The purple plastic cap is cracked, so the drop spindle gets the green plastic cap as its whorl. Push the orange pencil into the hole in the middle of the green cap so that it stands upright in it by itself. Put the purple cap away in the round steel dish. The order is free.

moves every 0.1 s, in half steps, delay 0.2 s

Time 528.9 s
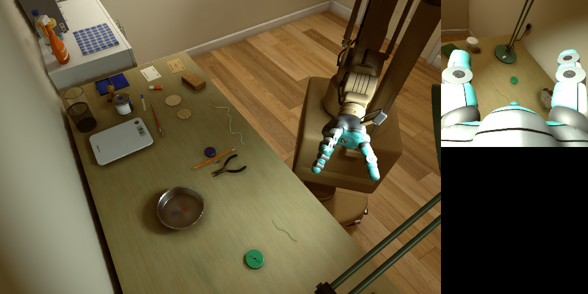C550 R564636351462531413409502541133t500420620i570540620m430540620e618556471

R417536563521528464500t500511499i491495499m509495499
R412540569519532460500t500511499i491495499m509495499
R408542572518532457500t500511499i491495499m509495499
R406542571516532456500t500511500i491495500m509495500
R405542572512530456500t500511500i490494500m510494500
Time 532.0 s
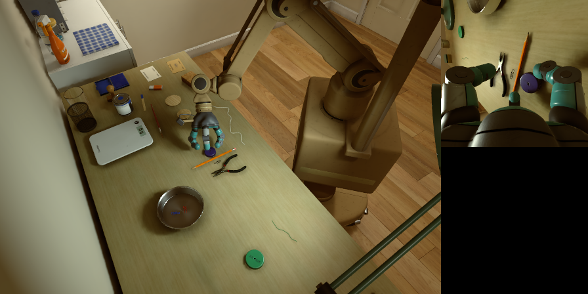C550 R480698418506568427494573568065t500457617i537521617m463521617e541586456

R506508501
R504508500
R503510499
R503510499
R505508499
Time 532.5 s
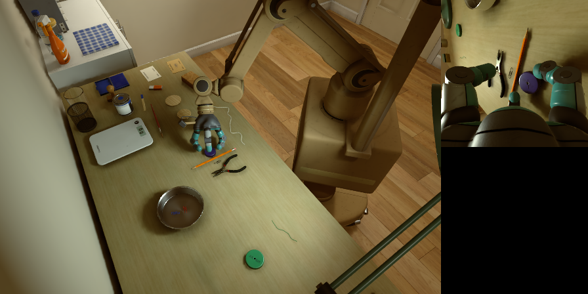C550 R482701418506568427494573568065t500457617i537521617m463521617e540587456

R505508499
R503508499
R502508501
R503506499
R504506500
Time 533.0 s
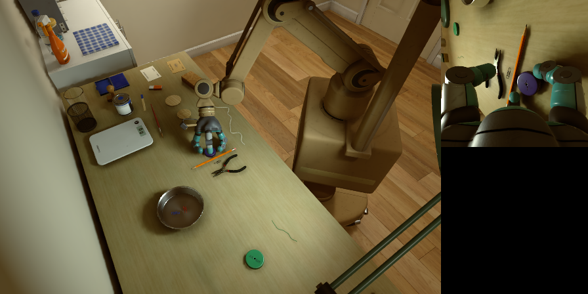C550 R483703418506568427494573568065t500457617i537521617m463521617e538589455

R503508499
R503508499
R500500500
hold
hold
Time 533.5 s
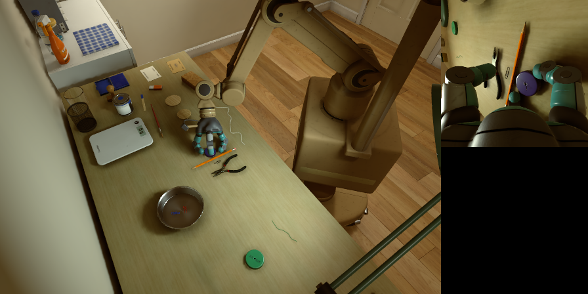C550 R483704418506568427494573568064t500457617i537521616m463521616e538590455

hold
Rm499500501
hold
Rt500501499i499500499m501500499
R501502498t500504496i496498496m504498496
R504508498t500508493i493496493m507496493
R504508498t500510494i491495494m509495494
R503508499t500511496i490494496m510494496
R500508500t500501499i498499499m501499499
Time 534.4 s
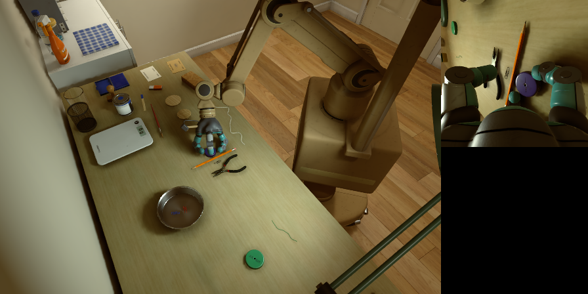C550 R483705417506568427494573568057t500461613i534520613m466519613e537590455

Rt500499500i496498498m503498498
R498508499t500499499i494496496m505497496
Rt500501499m506497497
hold
hold
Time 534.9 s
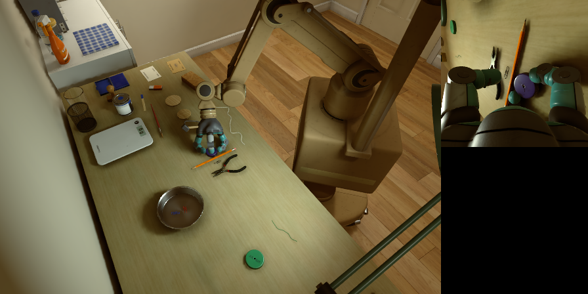C550 R484705417506568427494573568049t500467610i531518611m469518611e537590455

R498510499
R498512499
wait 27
R500510500504500500500
R501508498512500500500
R501508498515500502500
R501506498515500502500
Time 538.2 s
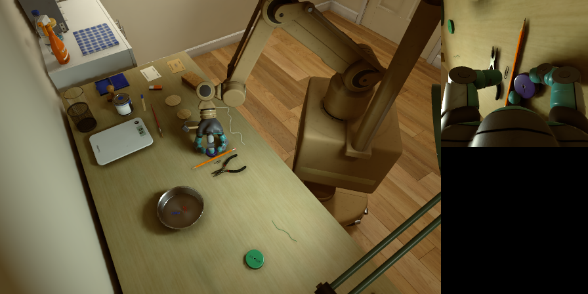C550 R484705417506570429494572569048t500468609i531518611m469518611e538590455

hold
hold
R500504500500500500500
hold
hold
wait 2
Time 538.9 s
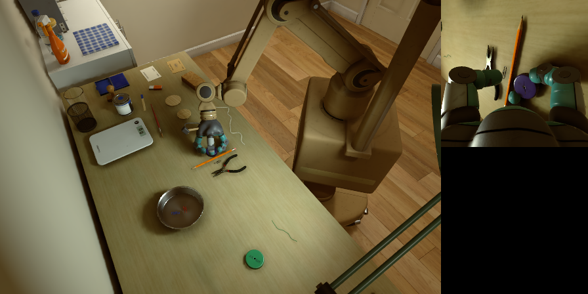C550 R484706417505577436494564576048t500468609i531518611m469518611e540587453

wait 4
R500476500
R499448497
R496420484500500500500
R489410463503500499500
R475430428503498499500
R466458395503498499500
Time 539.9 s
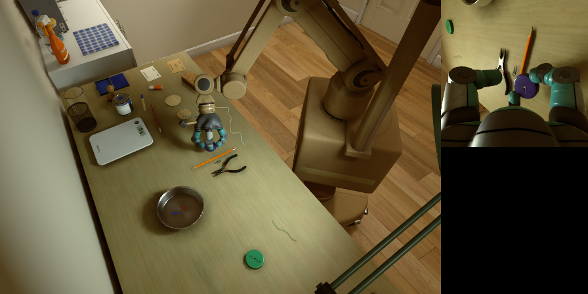C550 R483694415505577436494564577048t500468609i531518611m469518611e545581452

R458482377504500500500
R458490372
R457494371502502501500
R457494371
R458496372501504503500
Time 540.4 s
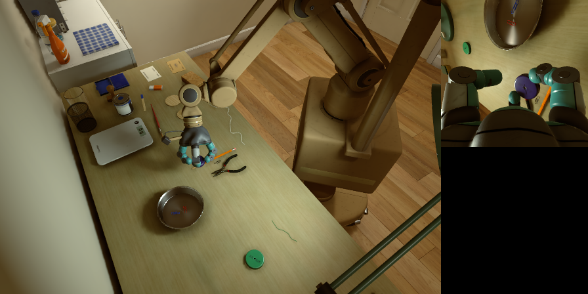C550 R473686387507579439493561579048t500468609i531518611m469518611e549579440

R459498375501506503500
R464514389501506503500
R470532411499506502500
R482544448
R491546479
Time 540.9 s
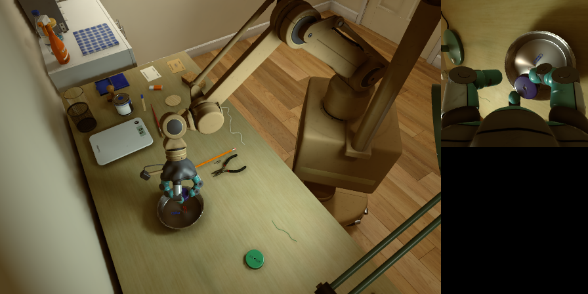C550 R463687356504580441496559580048t500468609i531518611m469518611e544589426

R499530497
hold
hold
R500500500
hold
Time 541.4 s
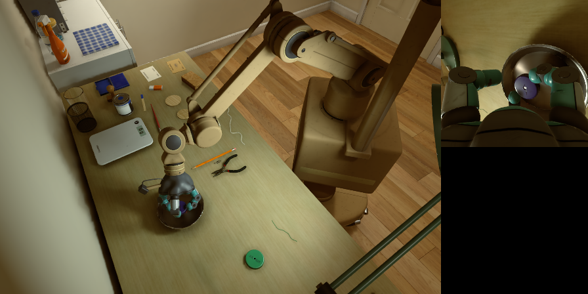C550 R461694352503580440496560580048t500468609i531518611m469518611e540596421

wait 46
R500502500
R500508500
R502512501
R502512501
R500510500
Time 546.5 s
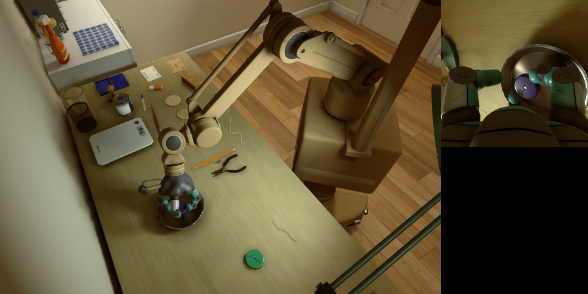C550 R461695352503580440496560580048t500468609i531518611m469518611e540597421

R500510500
R500512500
R502512501
R500510500
R500506500
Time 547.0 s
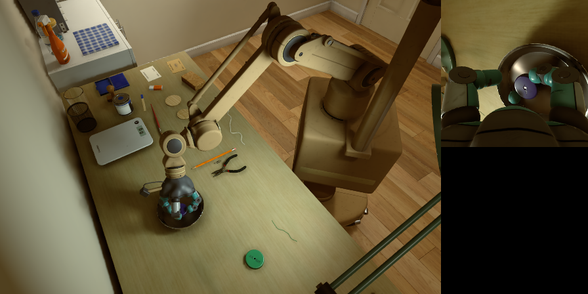C550 R461698352503580440496560580048t500468609i531518611m469518611e539599421

R500506500
R502508501
R500508500
R500508500
R500506500
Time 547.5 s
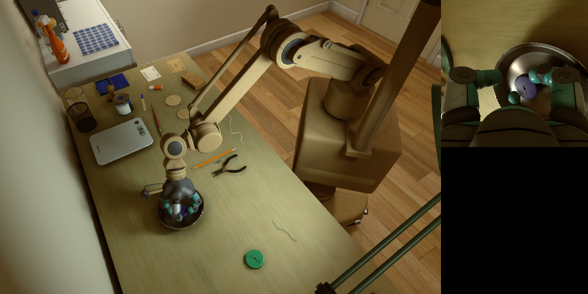C550 R461701352503580440496560580048t500468609i531518611m469518611e538600420

R502506501
R502508501
R500510500
R500496500t500502498i493496496m506496496
hold
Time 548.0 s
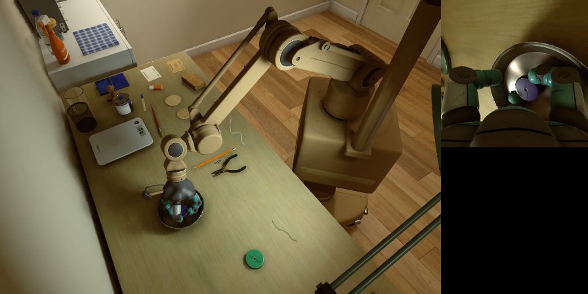C550 R461703352503580440496560580046t500468609i530517610m470517611e538601420

Rt500503498i493496496m507496496
Rt500503499
Ri497498499
Rt500502500
Rm502499500
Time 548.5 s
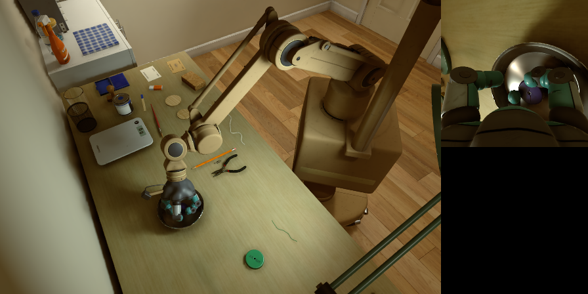C550 R461702352503580440496560580035t500471607i524514607m476514607e538601420

R500496500t500499501i501501501m499501501
R500494500t500494503i506503504m494503504
R500490500t500491504i509505505m491505505
R502488501t500492504i509505505m491505505
R502482501m494504503
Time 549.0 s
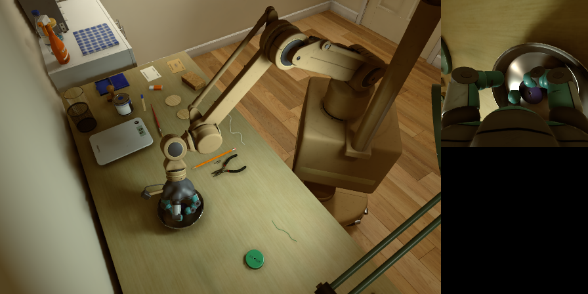C550 R461702352503580440496560580037t500470609i524514608m476514608e538601420

R500474500
R500460500m498501500
R500450500
R502462501
hold
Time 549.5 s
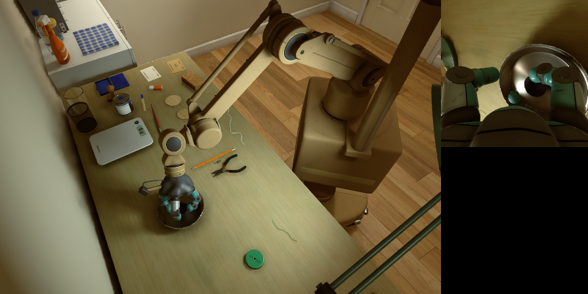C550 R461695352503580440496560580052t500464612i532518612m468518612e540597421

hold
hold
R503472506502490508500t500501499i499500499m501499499
R507450516503476518500t500504498i496498498m504497498
R513454530505458531500t500508498i493496498m507496498
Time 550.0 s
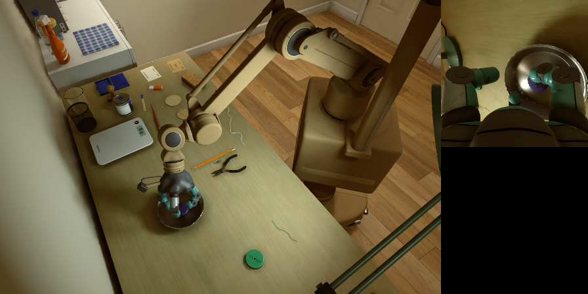C550 R461691352503580440496560580053t500463612i532518612m468519612e541594422

R516476540509442540500t500510498i491495498m509495498
R518492545512432546500t500502498i498499498m503498498
R520498546512428546500t500503498i496498497m505497497
R519502548512428544500t500502500i498499500m502499500
R519502548513426542500t500504501i496498501m503498501
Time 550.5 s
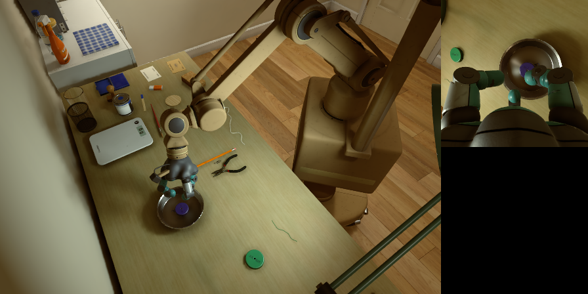C550 R465683361502585448443544569037t500471609i525515609m475514609e547586425

R519502548514424540500t500504501
R519500548515424539500t500501499i498499499m502499499
R519502548517422535500t500501500i499499500m501499500
R520500549515422534500
R519500548514420531500
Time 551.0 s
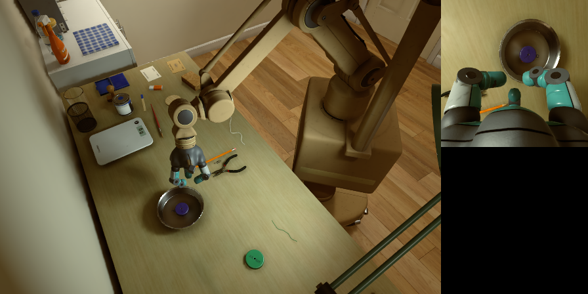C550 R470684373501591459402508517030t500475609i522513609m478513609e551580429

R519500548515420530500
R519502548516420525500
R519502548517418523500
R519502548515418522500
R519502548516418521500
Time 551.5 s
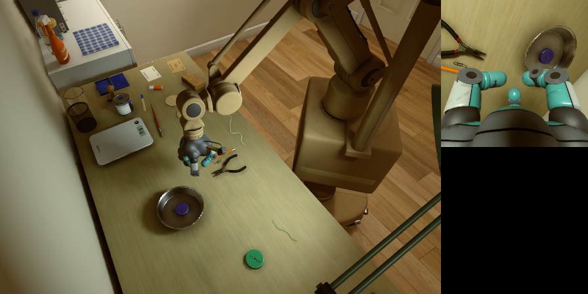C550 R475685386500596472416485447029t500475609i522512610m478512610e555575432

R520500549516418516500
R519500548517416514500
R520502549516414512500
R520504549516414512500
R519510548517416507500
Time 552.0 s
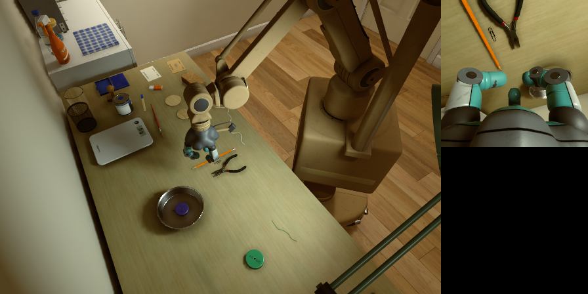C550 R479685397500599485471485405029t500475609i522512610m478512610e559572435

R518518545516420505500
R514544536512438503500
R509566524508458502500
R505566512504478500500
R502552504
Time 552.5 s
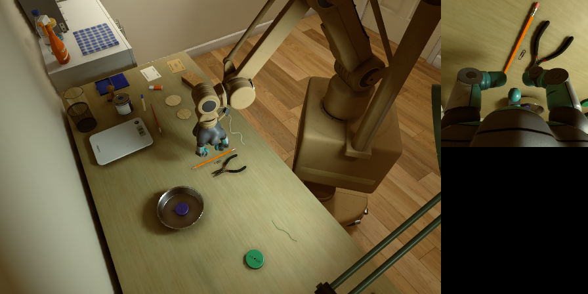C550 R484692410500600498544499410029t500475609i522512610m478512610e559571436

R503528499
hold
hold
hold
R500516500
R500530500
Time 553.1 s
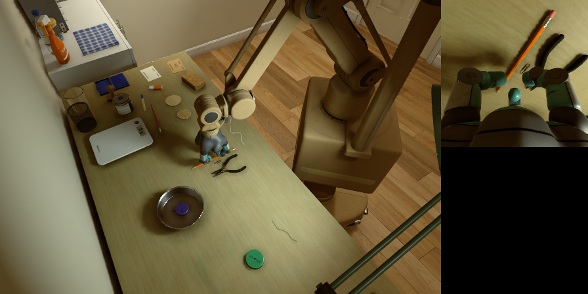C550 R485701411500600500549500413029t500475609i522512610m478512610e553577434

R500534500500502500500
R503528499
R501522498
R500514500
R499506502
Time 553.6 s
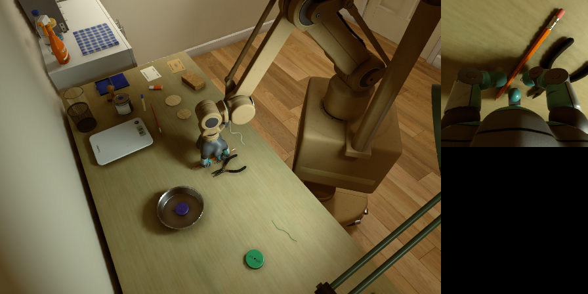C550 R485708411500600500548500412029t500475609i522512610m478512610e549581432

hold
R500502500
hold
hold
R500504500t500503500i497498500m503498500
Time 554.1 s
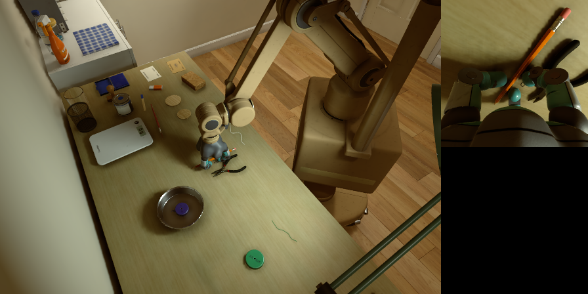C550 R485710411500600500548500412029t500476609i521512610m478512610e548582432

R500506500t500504500i495497501m505497500
Rt500504501i495497502m505497502
Rt500504501i495497503m506497503
Rt500504501i495497502m506497501
Rt500505500
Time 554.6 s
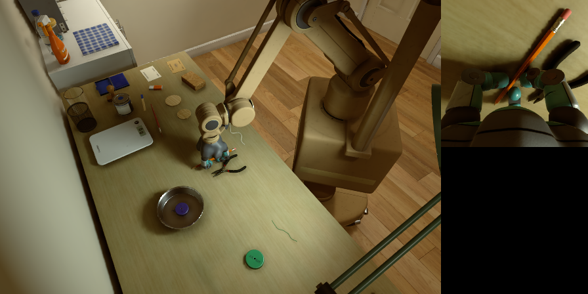C550 R485710411500600500548500412020t500479609i517510610m482511610e548582432

Rt500505500i497498500m504498500
Rt500505500
Rt500500501i497498499m502499500
Rm503498499
Rt500498500m503498498
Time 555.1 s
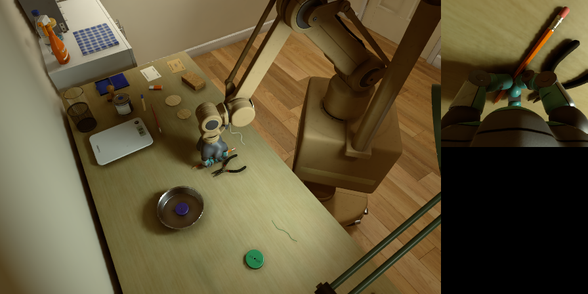C550 R485710411500600499548500413008t500485609i512507611m488507611e548582432

Ri497498498m503498498
Ri497498498m503498498
Ri497498498m503498498
Ri497498498m503498498
Rt500501500i498499499m502499499
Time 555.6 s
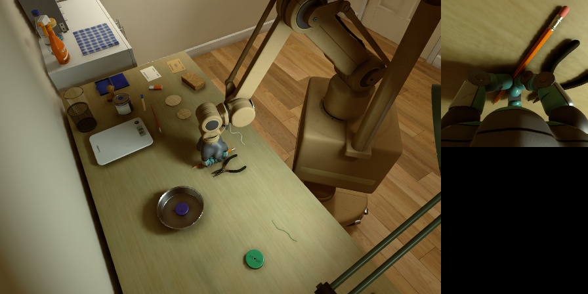C550 R485710410500600500548500413005t500485609i510506610m490506610e548582432

Rt500502499i496498497m504498497
hold
Ri496498496m504498496
hold
R500490500
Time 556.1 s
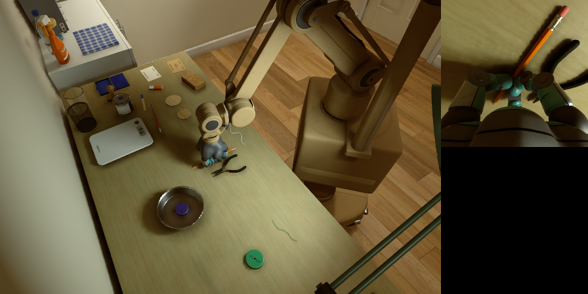C550 R485710410500600500548500413004t500485609i509505610m491505610e548582432

R500466500
R503436495496504500500
R508412482489510498500
R518410457478524494500
R528422424462542490500
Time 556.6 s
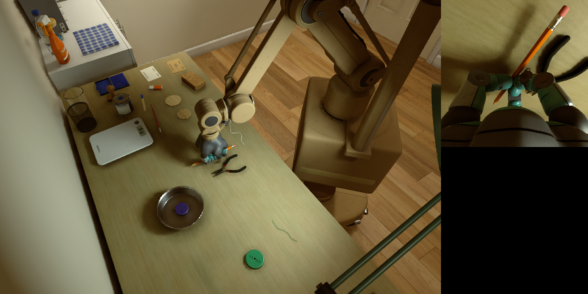C550 R485703410500600499548499412004t500485609i509505610m490505610e552578433

R535442403450556483500
R539458393443560474500
R541468390441560466500
R540470387443558458500
R540470387445554452500
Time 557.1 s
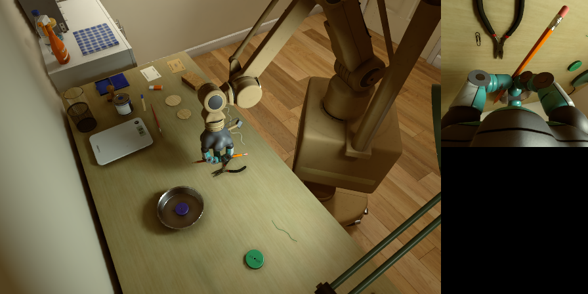C550 R492685390504594465511465407004t500485609i509505610m490505610e563569436

R542472388446550446500
R541472390448544438500
R541472390449538432500
R538472390454530427500
R539474393456524424500
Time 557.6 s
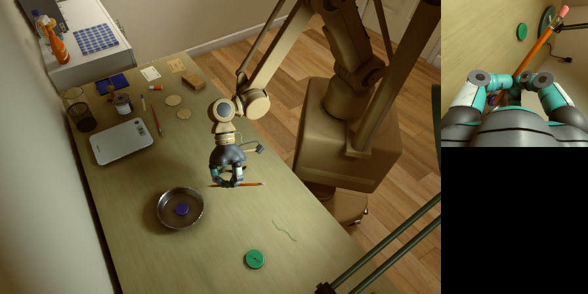C550 R501679364511567426455437436004t500485609i509505610m490505610e560573431

R539476393459516419500
R538482395462508418500
R533502406468502424500
R528532428476500438500
R517552454485498459500
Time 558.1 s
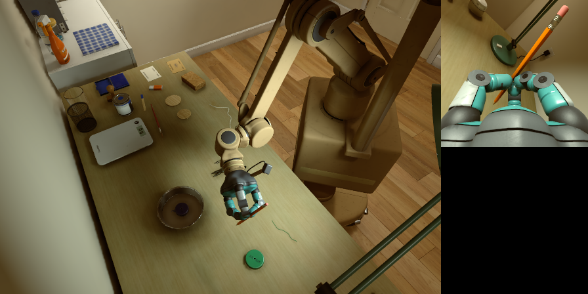C550 R512671333523518404408473473004t500485609i509505610m490505610e551585417

R508556479492498482500
R503542495
R502522501
R502510501
hold
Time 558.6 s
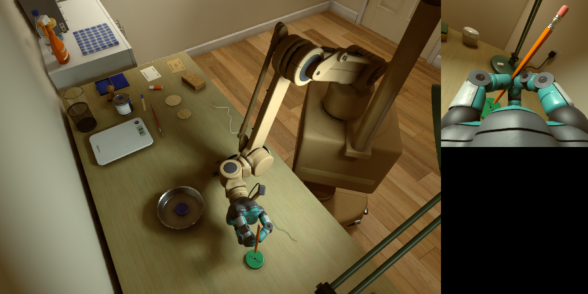C550 R515682322526499404404500474004t500485609i509505610m490505610e545603406

hold
hold
R499506497501500498500
R499514495504500498500
R499516495
R500510496
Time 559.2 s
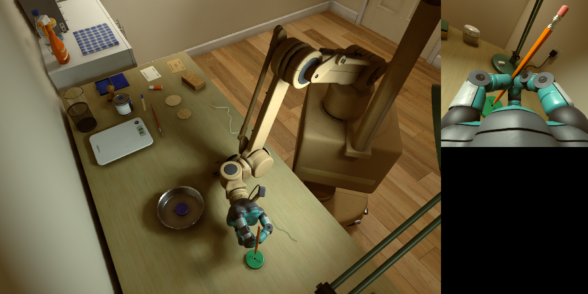C550 R516684322526499404404500474004t500485609i509505610m490505610e544605405

R500508496
R500506496
R499506497
R499506497
R499508497
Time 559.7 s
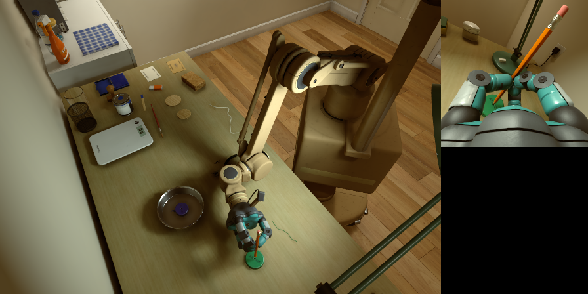C550 R515687321526500404404501474004t500485609i509505610m490505610e543607404

R501510498
R502514501
R502516501
R500512500
hold
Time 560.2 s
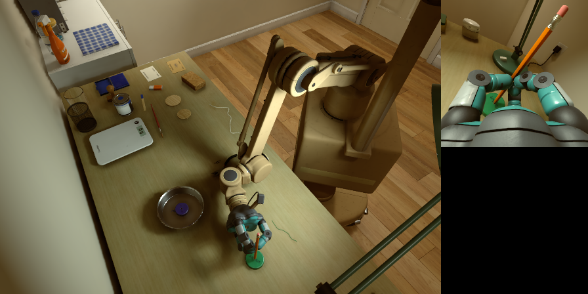C550 R515689320526500404404501474004t500485609i509505610m490505610e543610403

R500498500
R500492500
R500490500
R500490500
hold
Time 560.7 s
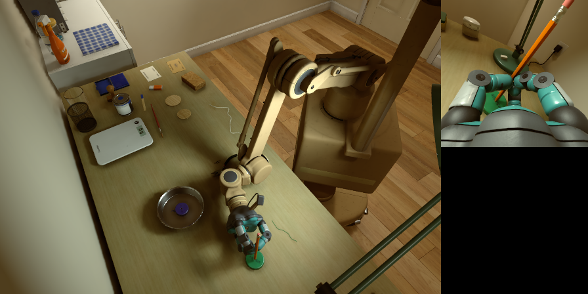C550 R515691320526500404404501474004t500485608i509505610m490506610e542611403

hold
R502498501
hold
hold
hold
